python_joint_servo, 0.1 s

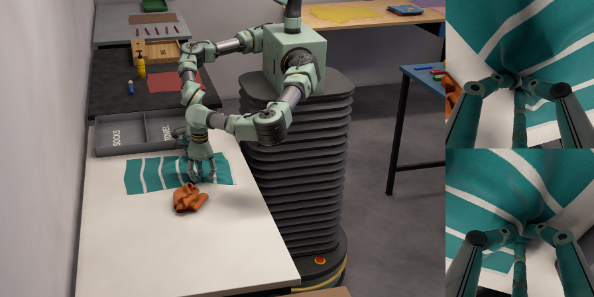R joints 88 -10 -105 78 -116 90 -27, 436 145 15, 0 0 -100, -3 -100 0, 16, tips 0 -14 146, 14 9 146, -14 9 146. L joints 74 59 -86 112 -133 101 -69, 440 312 15, 0 0 -100, -2 -100 0, 16, tips 0 12 146, 16 -9 146, -15 -8 146. Torso joints 321. Base. Camera 652 1897 977, -16 -87 -47, -98 19 -2
right.servo_j([1.534, -0.175, -1.833, 1.363, -2.017, 1.564, -0.464])
right.gripper.move(0.016)
right.move_thumb(0.000, -0.014, 0.146)
right.move_index(0.014, 0.009, 0.146)
right.move_middle(-0.014, 0.009, 0.146)
left.servo_j([1.300, 1.025, -1.509, 1.947, -2.315, 1.764, -1.211])
left.gripper.move(0.016)
left.move_thumb(0.000, 0.012, 0.146)
left.move_index(0.016, -0.009, 0.146)
left.move_middle(-0.015, -0.008, 0.146)
torso.move(0.321)
base.move(0.000, 0.000, 0.000)

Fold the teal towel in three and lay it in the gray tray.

right.servo_j([1.560, -0.177, -1.820, 1.372, -2.001, 1.582, -0.467])
right.gripper.move(0.008)
right.move_thumb(0.000, -0.009, 0.146)
right.move_index(0.011, 0.006, 0.146)
right.move_middle(-0.010, 0.007, 0.146)
left.servo_j([1.335, 1.030, -1.506, 1.968, -2.304, 1.802, -1.215])
left.gripper.move(0.009)
left.move_thumb(0.000, 0.007, 0.146)
left.move_index(0.013, -0.008, 0.146)
left.move_middle(-0.012, -0.006, 0.146)
